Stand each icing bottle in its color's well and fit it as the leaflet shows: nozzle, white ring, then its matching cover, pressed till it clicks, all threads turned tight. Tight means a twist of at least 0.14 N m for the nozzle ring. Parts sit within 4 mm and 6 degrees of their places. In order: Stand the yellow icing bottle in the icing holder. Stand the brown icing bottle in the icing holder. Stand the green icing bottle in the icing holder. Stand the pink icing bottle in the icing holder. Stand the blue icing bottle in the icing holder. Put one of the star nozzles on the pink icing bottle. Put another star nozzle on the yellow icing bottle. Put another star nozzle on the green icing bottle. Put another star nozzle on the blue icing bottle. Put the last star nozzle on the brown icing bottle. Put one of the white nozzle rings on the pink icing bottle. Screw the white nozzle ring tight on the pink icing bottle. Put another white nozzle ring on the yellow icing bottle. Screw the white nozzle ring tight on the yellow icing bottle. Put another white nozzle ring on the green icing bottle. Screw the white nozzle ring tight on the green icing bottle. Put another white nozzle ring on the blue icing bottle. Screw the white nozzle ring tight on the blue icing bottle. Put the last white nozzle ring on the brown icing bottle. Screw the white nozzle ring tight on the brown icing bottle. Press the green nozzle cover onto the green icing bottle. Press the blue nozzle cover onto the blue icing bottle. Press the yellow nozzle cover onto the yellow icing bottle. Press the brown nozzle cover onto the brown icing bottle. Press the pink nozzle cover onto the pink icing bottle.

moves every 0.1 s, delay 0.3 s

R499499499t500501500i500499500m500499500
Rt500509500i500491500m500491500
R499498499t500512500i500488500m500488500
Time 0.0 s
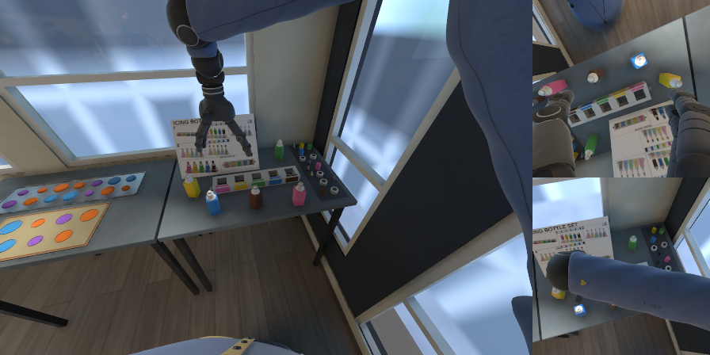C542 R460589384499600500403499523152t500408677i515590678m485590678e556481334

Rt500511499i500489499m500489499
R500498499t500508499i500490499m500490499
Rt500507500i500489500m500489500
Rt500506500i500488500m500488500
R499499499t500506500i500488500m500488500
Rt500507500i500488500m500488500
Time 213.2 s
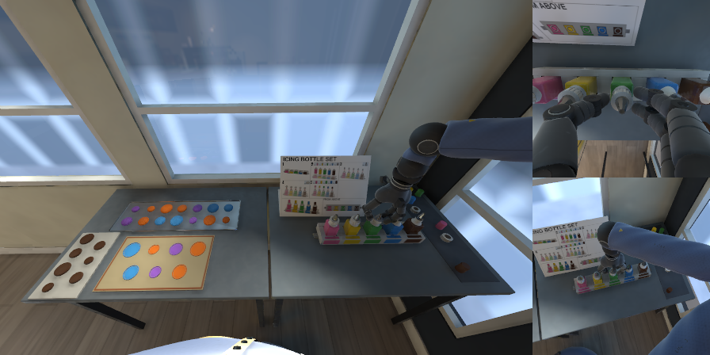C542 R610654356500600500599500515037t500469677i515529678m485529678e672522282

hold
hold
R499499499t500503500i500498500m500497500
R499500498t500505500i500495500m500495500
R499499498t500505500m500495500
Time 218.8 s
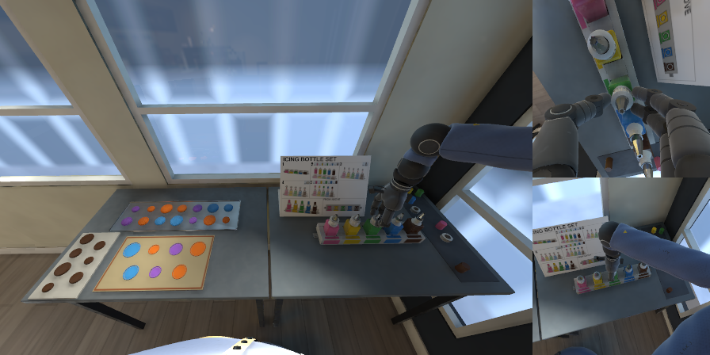C542 R610655356500600500523500597033t500472676i515527677m485528678e677536279

R500499500500452500500t500499501i500501500m500501500
R499498499500452500500e498495501
R499498499499453500500t500499501
R499498500500453500500i500501500m500501500
R499499501500452500500t500499500e498494501
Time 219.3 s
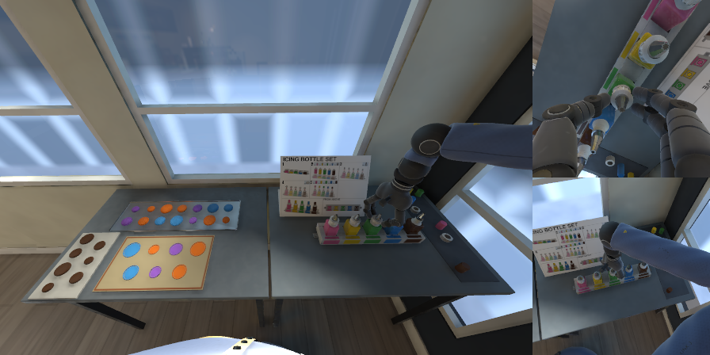C542 R611655356500600500444499583034t500471675i515528677m485528678e676534279

R499498500500452500500
R499498500500453500500
R499498500500455500500e499496501
R499499500500456500500e500501501
R498498500500455500500
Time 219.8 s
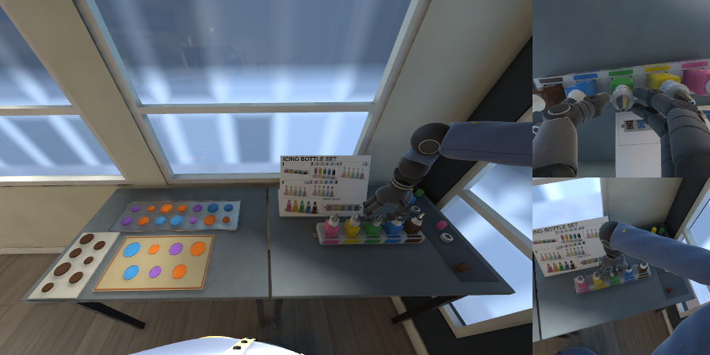C542 R611655356500600500400500507037t500470676i515529678m485529678e675530280

R498499499500454500500
R499498500500467500500
R499499500500486500500
hold
hold
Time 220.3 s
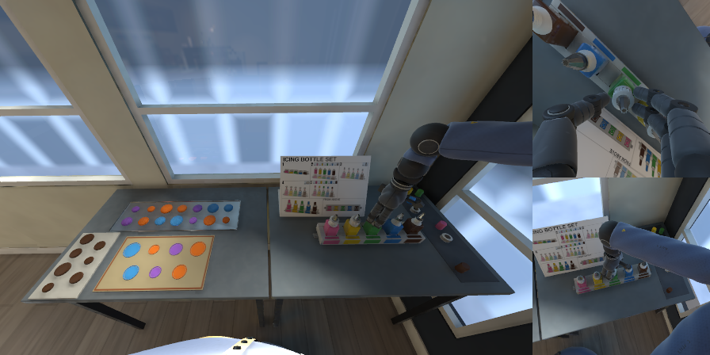C542 R611655357500600500430500428037t500469676i515529678m485529678e675530280

Rt500501500i500499500m500499500
R499499499t500504500i500496500m500496500
hold
R498498499t500504500i500496500m500496500
Rt500504500i500496500m500496500
R499498499500504500500i500500501m500496500
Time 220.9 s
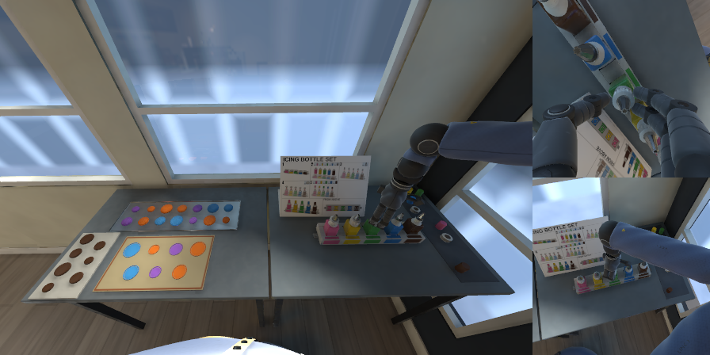C542 R611655357500600500440500420035t500471676i515528678m485528678e675530280

R499498499500520499500t500506498i500496499m500496499e501501499
R500498499500537499500t500520492i500484494m500485494
R499498498500545500500t500532484i500473489m500475489
R499498498501547500500t500534482i500471488m500472488e504508496
R499498498501547499500t500535482i500471488m500472488
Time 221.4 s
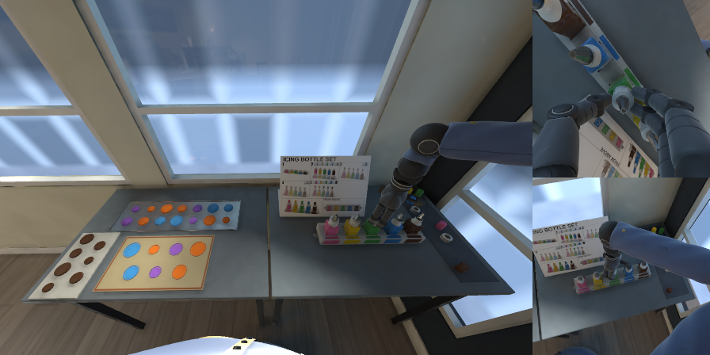C542 R611655357500600500424500435027t500475676i515525678m485524678e675530280

R498498498500547499500t500534483e502506499
R498498499500547500500
R499498499500547500500e502506498
R499498498500547499500
R498498498501547499500
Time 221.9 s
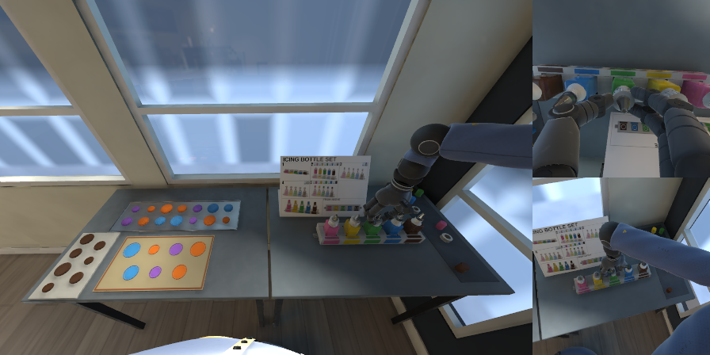C542 R611655356500600500402500518023t500478675i515524677m485523677e676534279

R497498498501547500500e502507498
R498498499500536500500
R499498500500518500500
Ri500475489m500468487
Ri500478490
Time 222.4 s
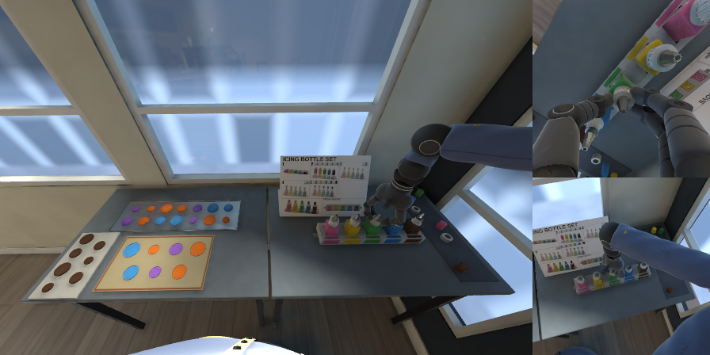C542 R610656355500600500445500583023t500477675i515522677m485524677e677537278

hold
Rt500518493i500489496m500483495
Rt500499500i500499500m500499500
Rt500498500i500501500m500501500
Rt500498500i500502500m500502500
R499499499t500498500i500503500m500503500
Ri500503500
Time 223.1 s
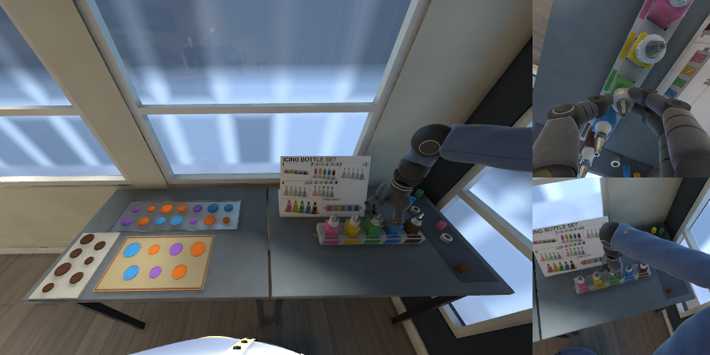C542 R610656356500600500458499591025t500476676i515520677m485527678e677537278

hold
Rm500499500
hold
hold
R499487499t500497500i500505500m500502500e498487498
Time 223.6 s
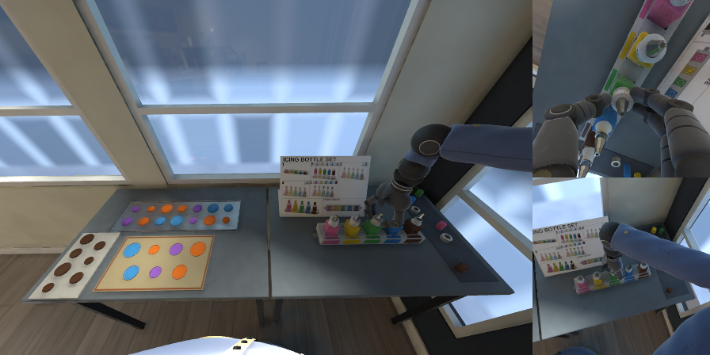C542 R610656356500600500458500591031t500473676i515523677m485530678e677537278

R499475499500499499500t500496501i500506501e496474497
R499463499500496499500t500496501i500506501e497474494
R503459497500491500500e501480487
R516468492499479500500e508488477
R530482486499468500500t500499500e512496470
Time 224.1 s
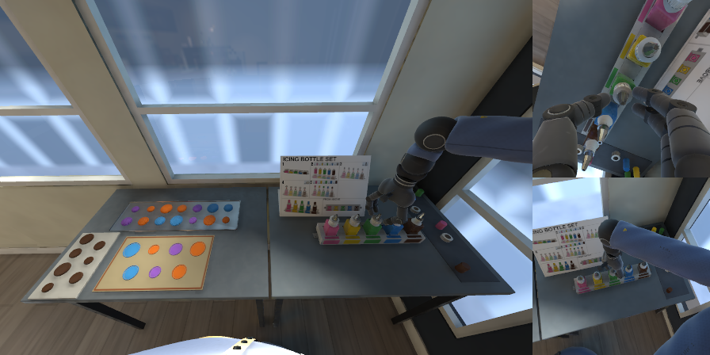C542 R610646355500600501456500590038t500469676i515529678m485531678e676528277

R536493485499463500500e514503468
R537499486499463500500e513506470
R537504488499463499500e512508472
R537505491500463499500e511509473
R537507492500463500500e510513476
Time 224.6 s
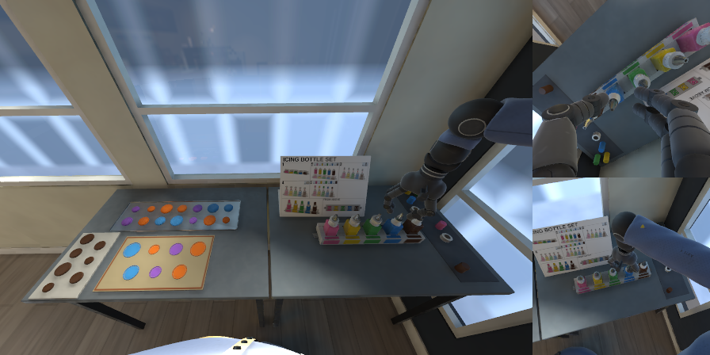C542 R626638349499600500415499552040t500468677i515530678m485531678e681526262

R536508494500464500500e509516480
R536510494500464499500e507514483
R536511496500464499500e505510486
R537511497500464499500e504508488
R536511499500463499500e504507489
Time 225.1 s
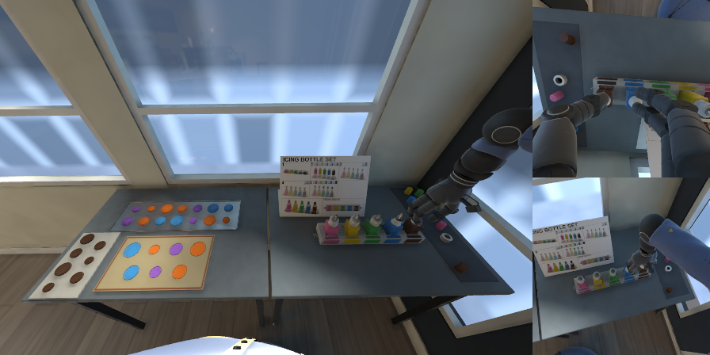C542 R647643345499600500401499485040t500468677i515530678m485531678e686532249

R536513500500463499500e503507493
R536514502500463499500e502506497
R535515503500463500500e501505500
R534515504500463500500e500504503
R534517505501463499500e500505504
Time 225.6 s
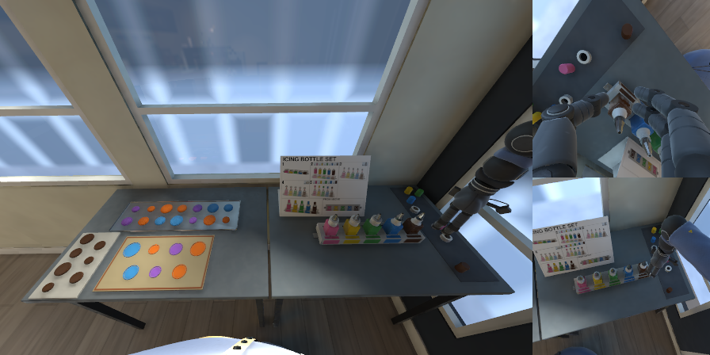C542 R666650345500600500429500429040t500468677i515530678m485531678e688534244

R534518507501462499500e499504508
R533521508501461500500e497502515
R530523509501462500500e497505517
R523522508501468499500e499513513
R513518505501475499500e501520508
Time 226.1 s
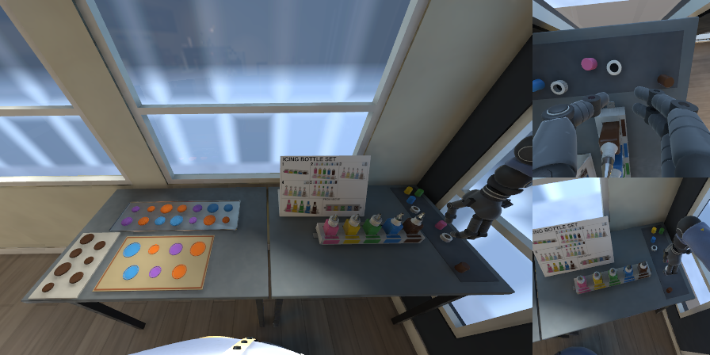C542 R686660349499600500494500400040t500468677i515530678m485531678e688536247

R505512502501484499500e502520503
R501506500501492499500e501513503
R499501500500497500500e500508504
R498499500500499500500
hold
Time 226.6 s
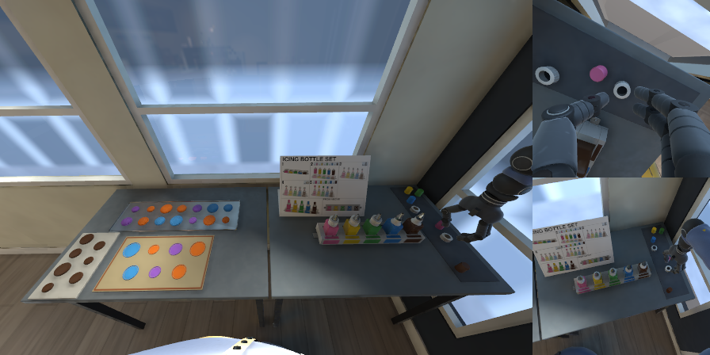C542 R695671351500600500541500409040t500468677i515530678m485531678e687543251

hold
R498506498e501509500
R498513498e502519500
R499518498e501516502
R499518499
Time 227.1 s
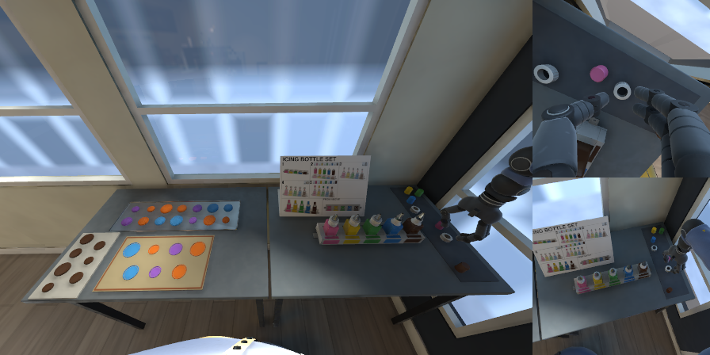C542 R695672351500600500542500409040t500468677i515530678m485531678e688545251

R498513499
R498508499
R499504499
R499502499
hold
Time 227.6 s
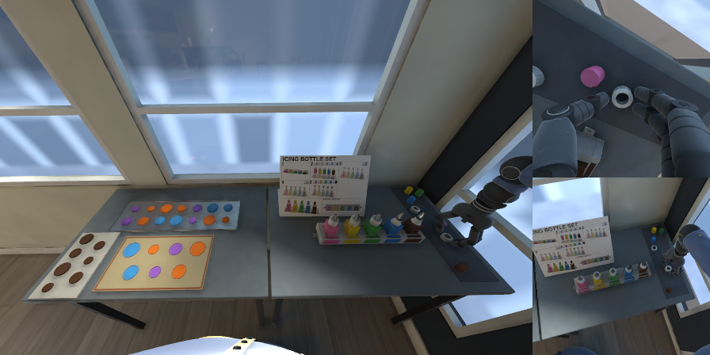C542 R695681351500600500542500409040t500468677i515530678m485531678e688549252

hold
Rt500504500i500496500m500495500
Rt500505500i500495500
Ri500495500m500495500
Rt500505500i500495500m500495500
Rt500505500i500496500m500496500
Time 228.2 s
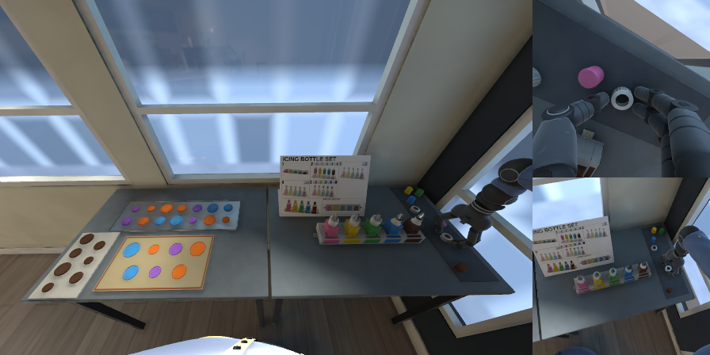C542 R695682351500600500541500409039t500468677i515530678m485530678e688550253

Rt500505499i500497499m500496499
Rt500519493i500486495m500486495
Rt500530486i500477491m500477491
R499498499t500529486i500477491
R499491499500499500500t500527488
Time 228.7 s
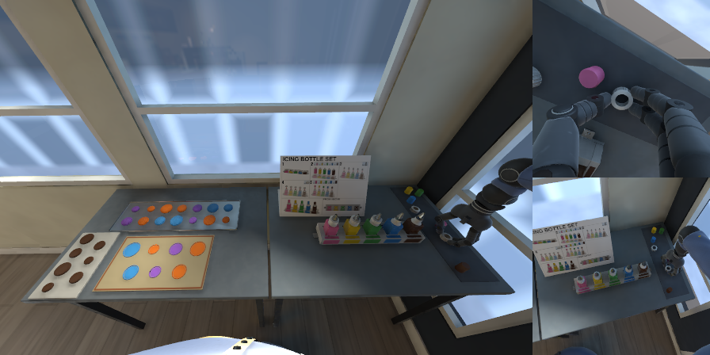C542 R695682351500600500541500409028t500473677i515524678m485523678e688550253

R498483499500498500500t500525489i500478492
R494473497500491500500
R488465495500483500500m500479492
R479461491500477500500
R470460489500474500500
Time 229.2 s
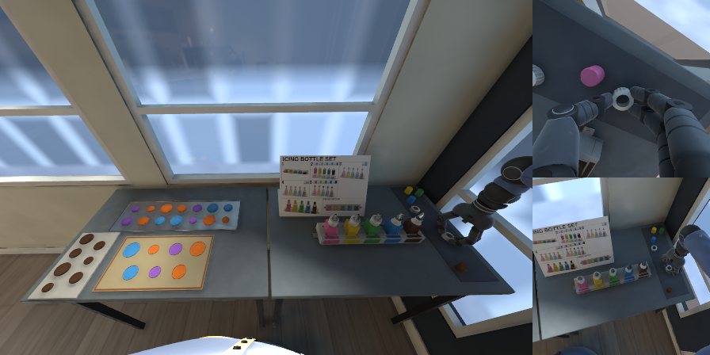C542 R695678351500600500545500410023t500477675i515523677m485522677e688548250

R464462489499473500500e500485492
R460464490499472500500e499484495
R456468494499472500500
R454471496499472501500
R452473500498472501500t500524490i500479492
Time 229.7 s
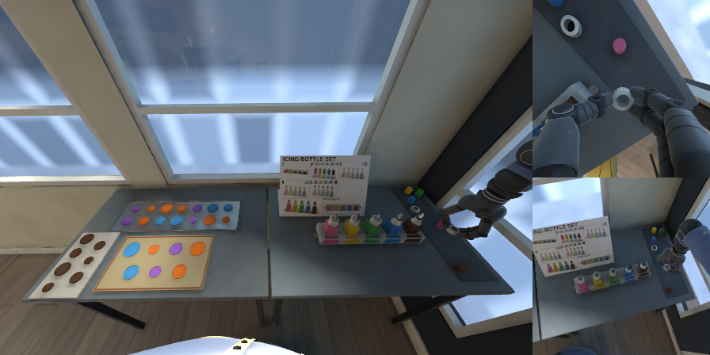C542 R683660347501600501577500436023t500476675i515523677m485522677e689542243

R451476504499472501500
R450479508499472501500e492484523
R450481511499472501500e490481527
R451485516499473501500
R456490518499475501500
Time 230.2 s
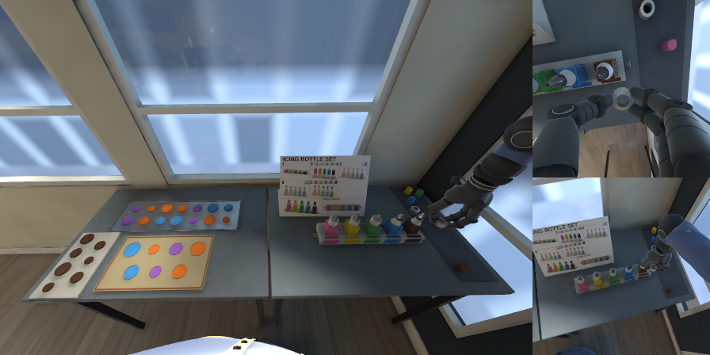C542 R658645346501600501599499484023t500476675i515523677m485522677e688535245

R466497516500480501500
R477502512500486501500
R488504506500492500500
R495503502500496500500
R498501500
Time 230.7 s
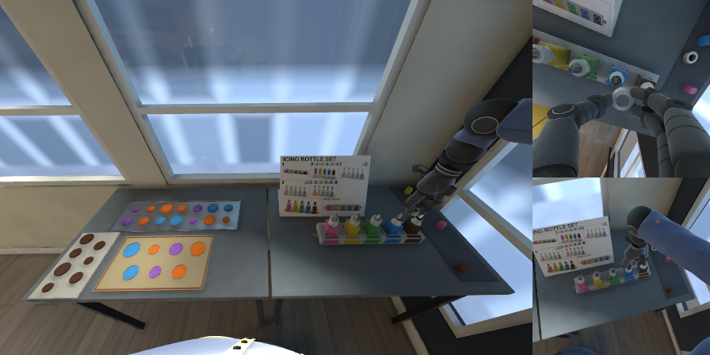C542 R634639355500600500594500534023t500476675i515523677m485522677e681527264

hold
hold
R497508500501500498500e499502504
R495518500502500497500e498504507
R496521499501500497500e499509508
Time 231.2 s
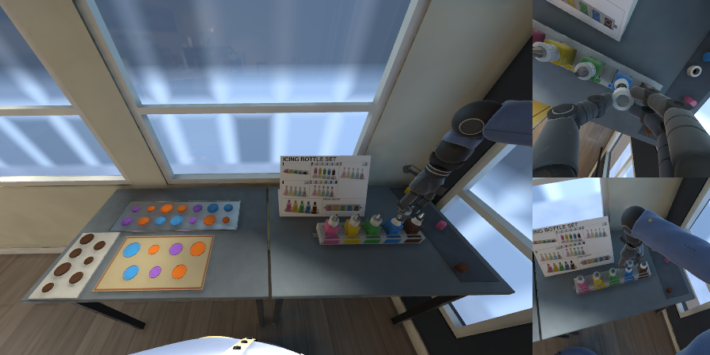C542 R632640356500600500592500539023t500476675i515523677m485522677e680527265

R498520499501500499500e501511504
R499516499
R499510498
R499506499
R499504499
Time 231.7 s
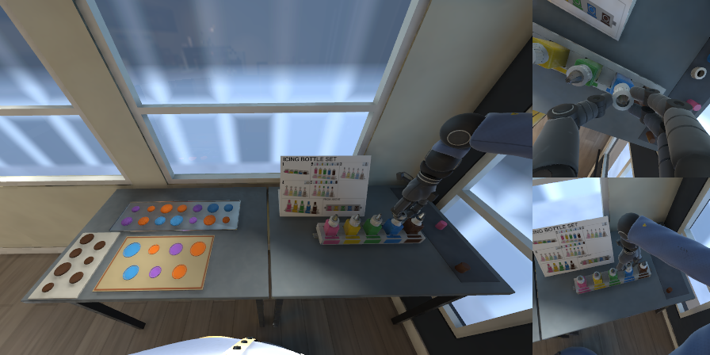C542 R631651356504600501592496539023t500476675i515523677m485522677e680530268

hold
R499503499
Rt500525490i500478492m500479492
hold
R498502499
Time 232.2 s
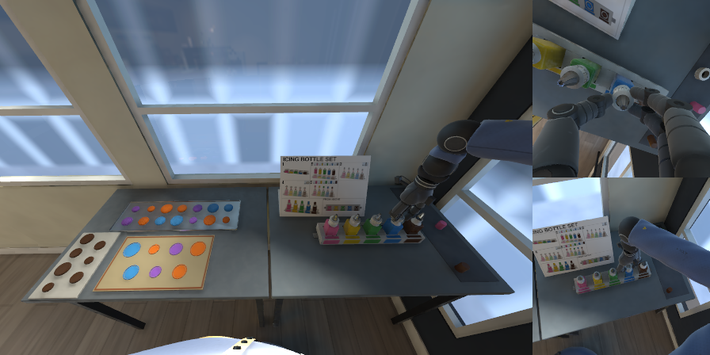C542 R631653357504600502592496539023t500476675i515523677m485522677e680531269

R498498499
R499494499
R499494498
R499495497
R499498498t500524490i500480492m500481493
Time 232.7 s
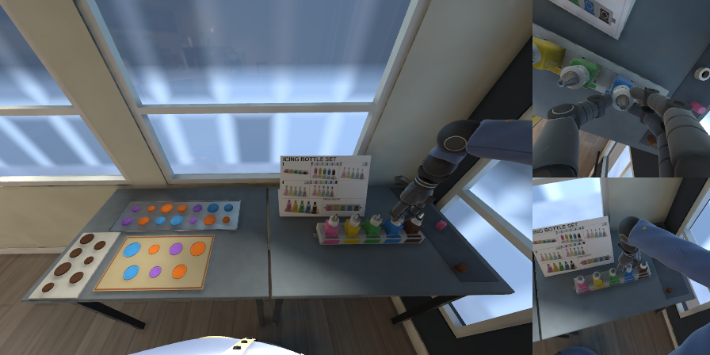C542 R631652357504600502592496539023t500476676i515522677m485521677e680530269

R499501499
R499503500
R499503500
R499502499
R499502499
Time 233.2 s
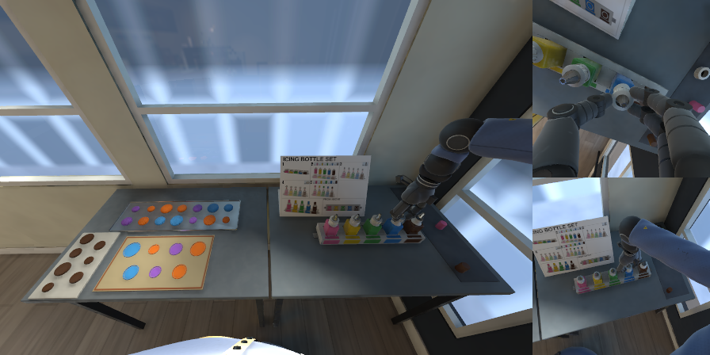C542 R631652356503600502592496539023t500476676i515522677m485522677e680531268

hold
hold
R499501499500520499500
R499501500500539499500e498505507
R498501501500546500500
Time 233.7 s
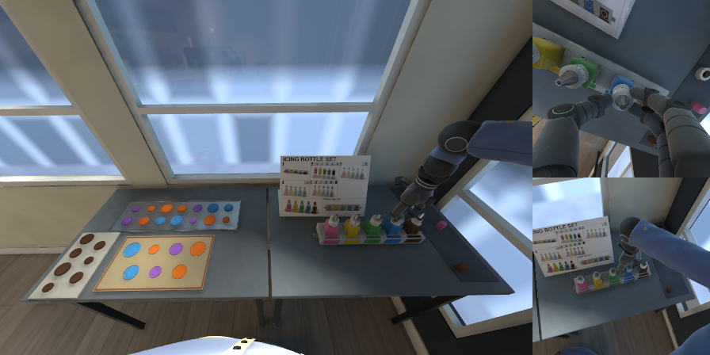C542 R632653356503600502592496539023t500476676i515522677m485522677e680531268

R499501501500548500500
R500501500500549499500e499506505
R499501501500549499500
R499501501500549499500
R500501500500549500500e502508499
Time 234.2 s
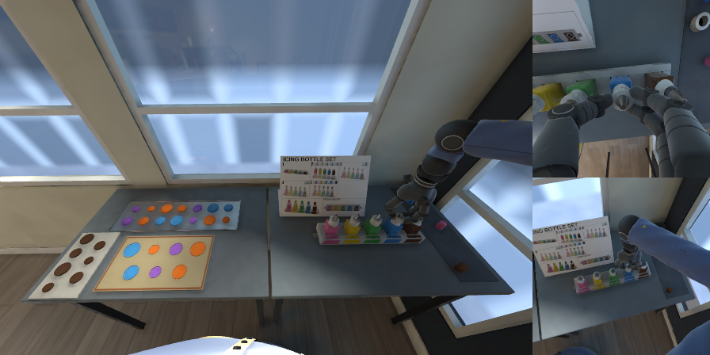C542 R632653357503600498594496467023t500476676i515522677m485522677e680534271

R501501500500549500500
R501501500500548499500
R501501499500548499500e502508498
R501501499500549499500
R501501499500549500500
